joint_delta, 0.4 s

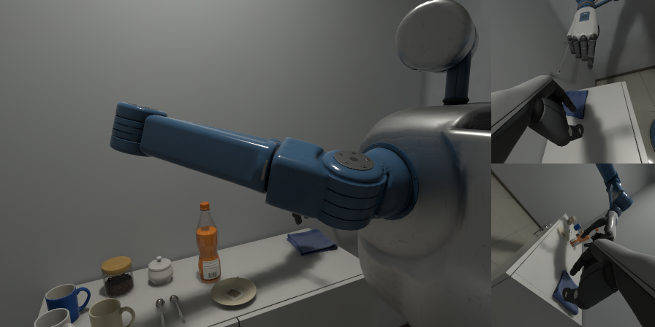R joints 58 83 -71 136 103 -34 -54, 509 -215 175, 34 22 -91, 1 97 23, 20, tips 21 38 177, 22 95 178, 9 61 105, -14 57 94, -31 55 85. L joints 110 45 -114 132 74 -40 34, 538 34 211, 0 0 -100, -49 87 0, 20, tips 21 -37 176, 22 -96 178, 9 -62 105, -14 -57 93, -30 -56 85. Torso joints 449. Camera -350 626 636, 90 -39 -21, -40 -91 -5

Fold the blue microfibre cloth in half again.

R506517507520497488517501t500500500i500499500m500500500r500500500l500500499 L513544500574428455610501t500500500i500501500m500500500r500500500l500500500
